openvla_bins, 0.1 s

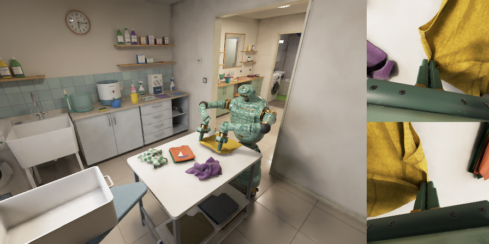R 161 167 1591, -23 95 22, -76 -3 -65, 2. L 302 236 1429, -21 96 21, 75 2 66, 2. Base. Camera 1637, -2 -92 -40

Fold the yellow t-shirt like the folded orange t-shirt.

119 133 123 126 127 131 5 119 133 123 126 127 131 6 128 128 128
